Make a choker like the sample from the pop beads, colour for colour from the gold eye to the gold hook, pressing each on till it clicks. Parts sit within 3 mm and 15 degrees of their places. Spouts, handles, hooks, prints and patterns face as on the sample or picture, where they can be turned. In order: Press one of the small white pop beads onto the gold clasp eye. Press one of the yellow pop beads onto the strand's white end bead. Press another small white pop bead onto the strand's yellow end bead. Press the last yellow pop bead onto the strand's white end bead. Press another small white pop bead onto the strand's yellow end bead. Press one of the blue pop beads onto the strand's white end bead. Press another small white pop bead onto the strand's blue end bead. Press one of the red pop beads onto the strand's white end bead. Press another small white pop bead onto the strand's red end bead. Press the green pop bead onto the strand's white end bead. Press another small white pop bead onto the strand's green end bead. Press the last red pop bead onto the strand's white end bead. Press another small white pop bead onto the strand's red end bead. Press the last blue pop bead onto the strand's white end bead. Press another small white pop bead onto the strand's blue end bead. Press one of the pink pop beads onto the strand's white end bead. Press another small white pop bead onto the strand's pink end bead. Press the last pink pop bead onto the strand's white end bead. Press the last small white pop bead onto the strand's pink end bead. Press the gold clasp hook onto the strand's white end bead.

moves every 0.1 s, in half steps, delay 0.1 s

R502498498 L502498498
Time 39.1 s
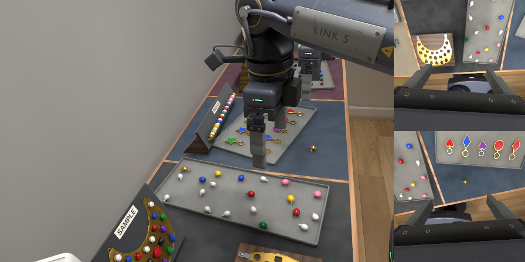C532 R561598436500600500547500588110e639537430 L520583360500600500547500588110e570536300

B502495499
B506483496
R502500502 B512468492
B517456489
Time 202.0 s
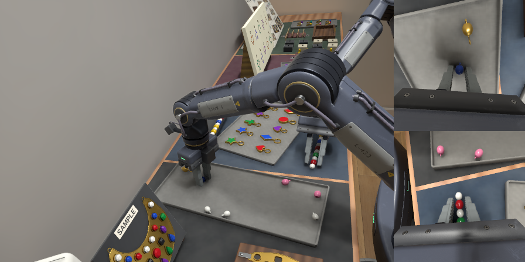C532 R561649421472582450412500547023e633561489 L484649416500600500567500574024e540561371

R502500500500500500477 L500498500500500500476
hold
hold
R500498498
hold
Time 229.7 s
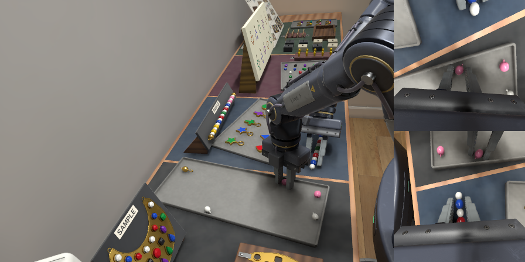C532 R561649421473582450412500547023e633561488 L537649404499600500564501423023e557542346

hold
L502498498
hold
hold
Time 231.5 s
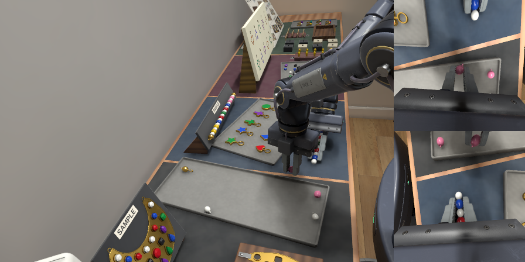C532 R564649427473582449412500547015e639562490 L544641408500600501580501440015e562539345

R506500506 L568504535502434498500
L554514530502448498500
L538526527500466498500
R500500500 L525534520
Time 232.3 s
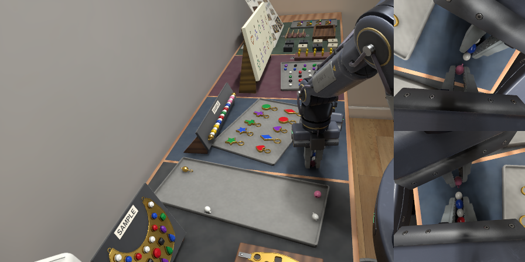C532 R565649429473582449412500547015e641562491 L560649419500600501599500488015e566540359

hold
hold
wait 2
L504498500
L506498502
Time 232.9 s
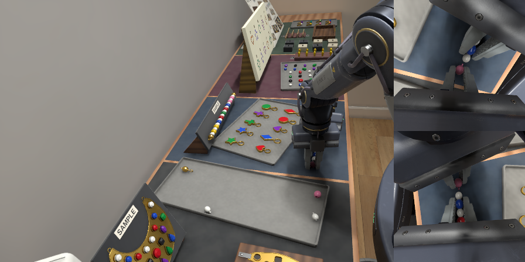C532 R565649429473582449412500547015e641562491 L560650420500600502599500487015e566540360

L506498504
L506500504
L506500506
L507498509
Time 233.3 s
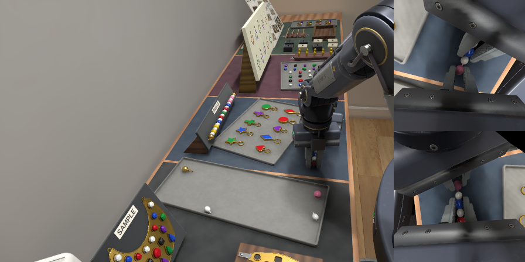C532 R565649429473582449412500547015e641562491 L561650421500600502599500487015e566540360

R498500494 L507498509
R497500490 L507498509
R493500483 L509498513
R491500479 L511498517
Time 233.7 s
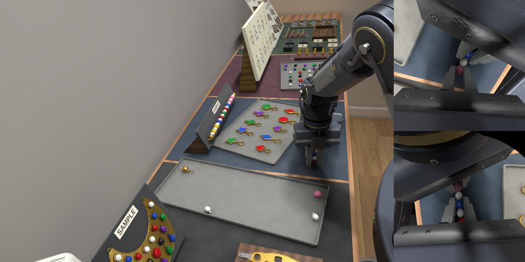C532 R565649429473582450412500547015e640562491 L562650422500600501599500488015e566541362

R490502475 L513498521
R488502471 L514496525
hold
L514496525
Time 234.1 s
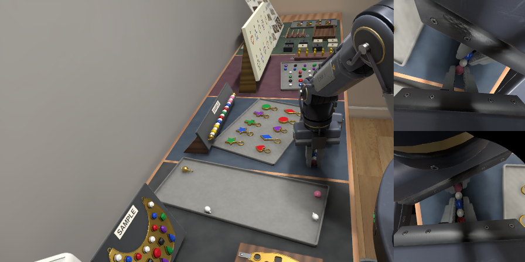C532 R565649429473582450412501548015e640562490 L562650422500600500599500488015e566541362

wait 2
R491500479 L511498517
R495500488 L507498511
R499500492 L506498504
R500500496 L502498498
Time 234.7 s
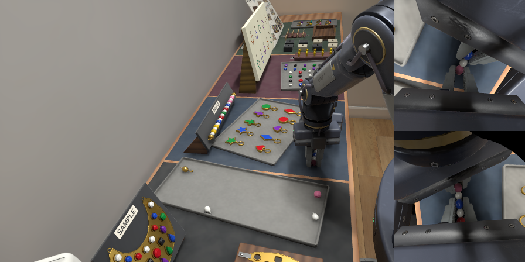C532 R565649429473582450412500548015e640562491 L562650422500600501599500488015e566541362

R500500498
R500500498 L500498496
hold
hold
L500498498500500500510
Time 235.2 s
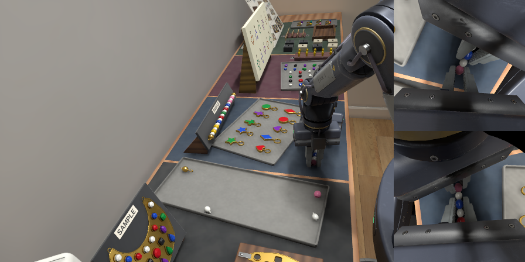C532 R565649429473582449412500547015e641562491 L561650422500600502599500487015e566541361

L500498498500500500507
hold
hold
hold
hold
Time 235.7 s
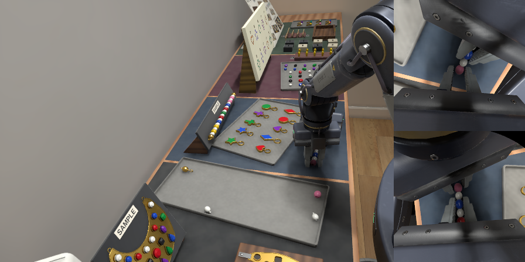C532 R565649429473582449412500547015e641562491 L561650422500600502599500487022e566541361

L502494496
L500486496
L497472492
L491460485
L479460478500500500497
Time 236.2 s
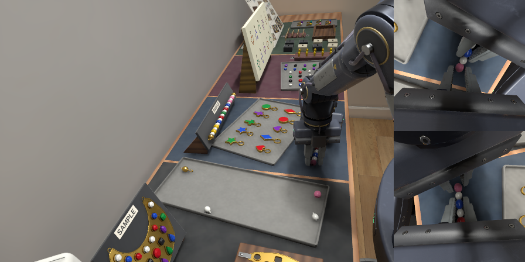C532 R565649429473582449412500547015e641562491 L561648421500600502599500487022e566540359

L466472476
L444484472
L422494466500498500500
L406498463
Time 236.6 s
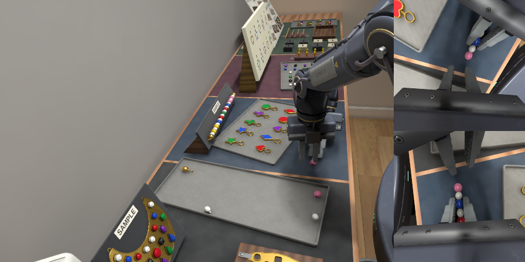C532 R565649429473582449412500547015e641562491 L554641417501600502599500487022e566539352

L403500461498498502500
L404500463498498502500
L400500463
L400498463500498500500
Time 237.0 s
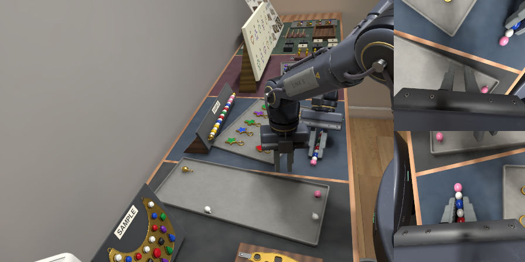C532 R565649429473582449412500547015e641562491 L535641409500600501599500489019e561540348

L401498461
L403500461500498502500
L402500463500498502500
L401500461
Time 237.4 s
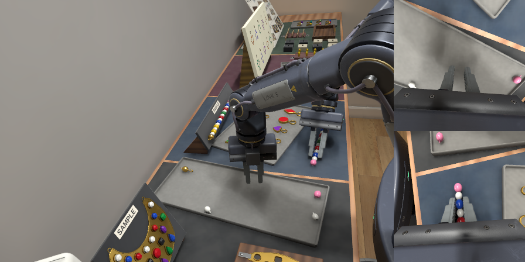C532 R565649429473582450412500547015e641562491 L515641401500600501599500490019e555543346

L401500461498498500500
L408502463
L416502470500498502500
L437502478
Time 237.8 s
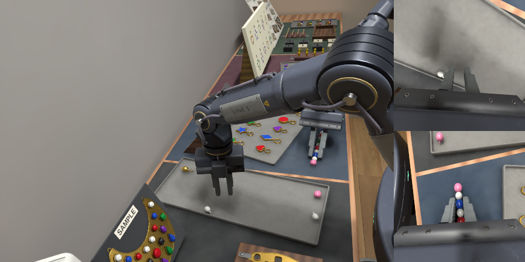C532 R565649429473582450412500547015e641562491 L495642393501600500600499491019e547548346

L465502485
L486500493
hold
hold
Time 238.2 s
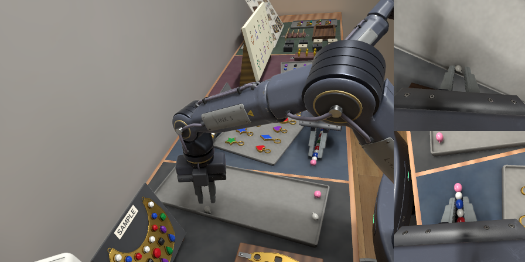C532 R565649429473582450412500547015e641562491 L486642390500600500600500491019e543551347

hold
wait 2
L500506498
L500516498500498500500
L500528498
